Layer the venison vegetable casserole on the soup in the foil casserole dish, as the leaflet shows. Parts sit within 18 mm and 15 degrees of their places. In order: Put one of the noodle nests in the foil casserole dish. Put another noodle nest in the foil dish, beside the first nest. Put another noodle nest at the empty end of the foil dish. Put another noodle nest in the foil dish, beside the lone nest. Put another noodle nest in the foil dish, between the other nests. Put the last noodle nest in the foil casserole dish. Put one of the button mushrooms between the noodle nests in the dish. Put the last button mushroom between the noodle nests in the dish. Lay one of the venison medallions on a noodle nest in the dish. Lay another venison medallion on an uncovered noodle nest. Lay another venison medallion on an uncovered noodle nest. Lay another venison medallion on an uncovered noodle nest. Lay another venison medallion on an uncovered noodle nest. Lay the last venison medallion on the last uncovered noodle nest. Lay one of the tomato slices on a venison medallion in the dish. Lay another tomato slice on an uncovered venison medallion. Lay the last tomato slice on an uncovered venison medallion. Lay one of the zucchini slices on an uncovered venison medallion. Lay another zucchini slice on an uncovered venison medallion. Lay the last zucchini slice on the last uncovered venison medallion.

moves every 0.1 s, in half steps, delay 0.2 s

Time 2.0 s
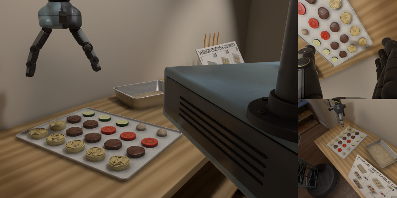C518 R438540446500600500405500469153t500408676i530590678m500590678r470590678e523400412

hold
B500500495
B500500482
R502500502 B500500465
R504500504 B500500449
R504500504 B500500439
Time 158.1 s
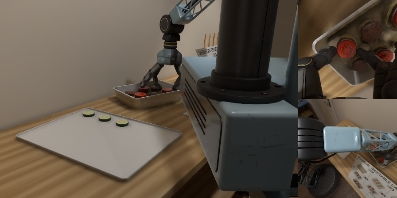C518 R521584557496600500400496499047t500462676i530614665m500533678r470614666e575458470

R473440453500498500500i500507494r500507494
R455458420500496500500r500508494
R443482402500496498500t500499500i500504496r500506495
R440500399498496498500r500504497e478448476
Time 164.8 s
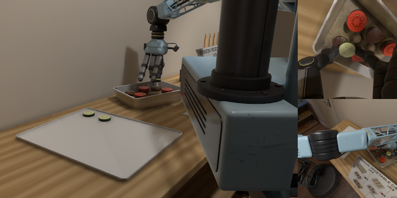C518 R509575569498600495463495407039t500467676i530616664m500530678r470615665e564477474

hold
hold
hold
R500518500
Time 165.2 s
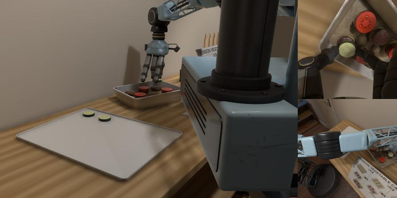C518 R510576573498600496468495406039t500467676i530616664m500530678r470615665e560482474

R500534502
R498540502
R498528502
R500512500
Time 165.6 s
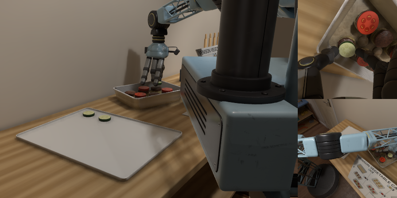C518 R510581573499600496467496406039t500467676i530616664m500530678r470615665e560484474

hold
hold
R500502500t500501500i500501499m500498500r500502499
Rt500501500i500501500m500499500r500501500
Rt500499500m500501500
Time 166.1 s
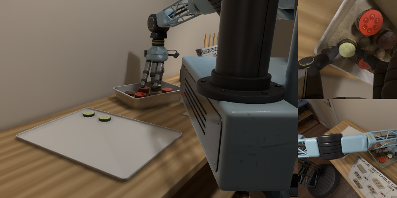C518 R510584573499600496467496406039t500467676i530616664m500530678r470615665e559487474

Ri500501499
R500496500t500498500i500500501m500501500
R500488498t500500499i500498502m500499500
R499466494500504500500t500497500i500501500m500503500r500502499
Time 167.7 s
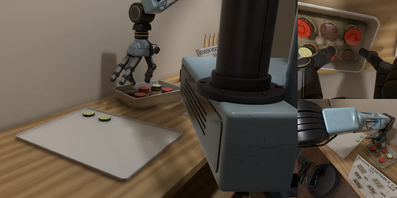C518 R489573540498600499424498435057t500459676i530624658m500539678r470624657e564451467

R444508408498536500500e462462478
R444508408498536500500e458464477
R445510410500536498500e452468476
R443510410500538500500e445468473
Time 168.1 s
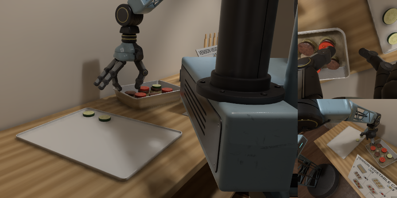C518 R478575521498600500410498457057t500459676i530625657m500539678r470625657e556442462

R443512410500538500500
R448524413498536500500
R451538419498536498500
R465554442500528498500
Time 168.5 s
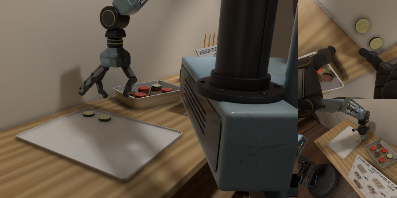C518 R466577503499600500401499483057t500459676i530625657m500539678r470625657e545435457

R481560469500518500500
R495544489500508500500
R502520498
hold
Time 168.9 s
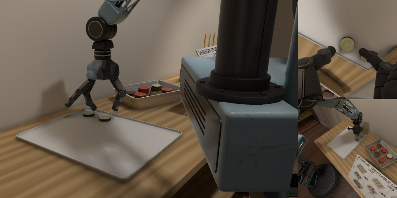C518 R459587490500600500400500504057t500459676i530625657m500539678r470625657e533436454

hold
R502510502
R503522503
R502524502
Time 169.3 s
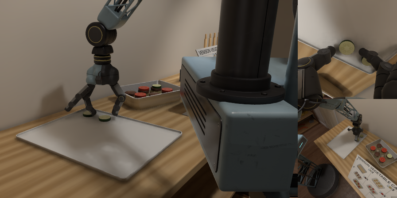C518 R459589490500600500400500505057t500459676i530625657m500539678r470625657e532437454

R500516502
hold
hold
Rt500502500m500498500
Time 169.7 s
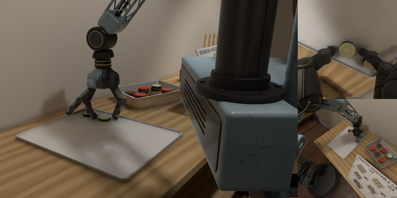C518 R459593490500600500400500505057t500459676i530625657m500539678r470625657e531440455

Ri500499501m500497500r500499501
R502502500i500495504m500496500r500496503
Rt500503500i500493506r500495504
Ri500493506m500497500r500494505
Rt500503500i500494505m500497500r500494505
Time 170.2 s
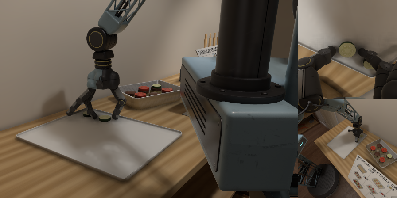C518 R459593490500600500400500505054t500460676i530623658m500537678r470623658e531440455

Rt500503500
Ri500497502m500497499r500496503
Rt500503499m500497499
hold
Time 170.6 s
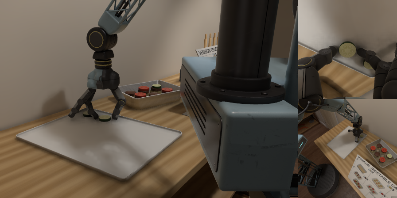C518 R459593490500600500400500505049t500462676i530616664m500534678r470616664e531440455

Rt500503500
Rm500499500
Rm500499500
Rt500502500m500498500
R500500500500500500500
Rt500502500
Rt500502500m500499500
Rt500502500
Rt500502500m500498500
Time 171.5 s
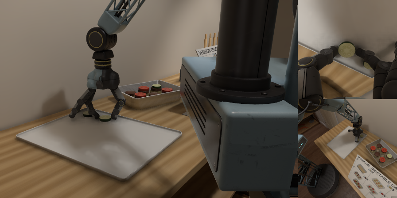C518 R459594490500600500400500505042t500465676i530614666m500530677r470614665e530440455

hold
Rt500502500
R500500500500500502500
Rt500503500m500498500
hold
Rm500497500
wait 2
Rt500503499m500496499
R500498500
R500492500
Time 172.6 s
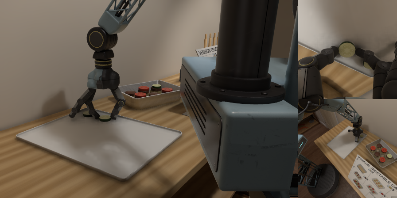C518 R459593490500600500400500505040t500467676i530614666m500530678r470614665e531440455

R500482500500502500500
R505468505500512500500
R511460514500522500500
R522460524500532502500
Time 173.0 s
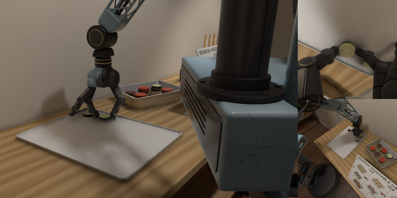C518 R459591490500600500400499506039t500467676i530614666m500529678r470614665e531439454

R530464532498536502500
R533470538498538500500
R533478540500538500500
R534482542500538500500
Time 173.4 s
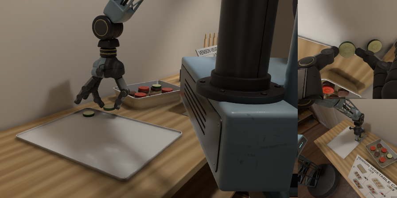C518 R464583496499600500404499528039t500467676i530614666m500529678r470614665e534433452

R536484541500538500500
R538486543500538502500
R538490541500538502500
R538490543500538500500
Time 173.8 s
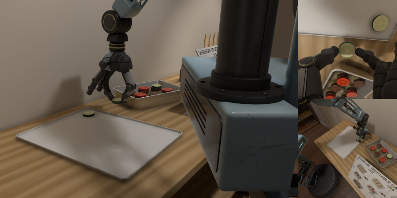C518 R471580504499600501415499553039t500467676i530614666m500529678r470614665e538431452

R536490543500538500500
R536490543502538500500
R538490541502538500500
R538490543502536500500
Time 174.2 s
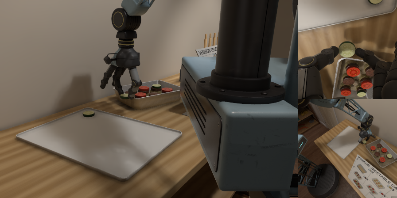C518 R478578513498600501433498574039t500467676i530614666m500529678r470614665e540430453

R536490543500538502500
R538490543500538502500e516504507
R536490543502538500500e513504505
R536490543502538500500e507504505
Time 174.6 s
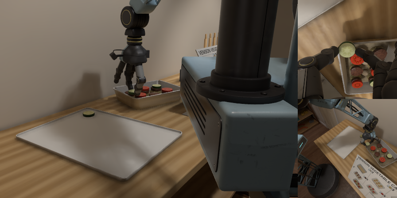C518 R485576520499600502452497588039t500467676i530614666m500529678r470614665e542430453

R536490541502538500500
R538490543502538500500
R538490541500538500500
R536492543500538500500
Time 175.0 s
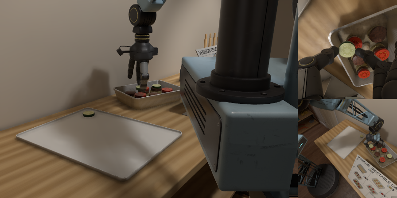C518 R493574530499600503481496598039t500467676i530614666m500529678r470614665e544431454

R536494543502538500500
R536498543502536500500
R536502541502536500500
R533516536502534500500
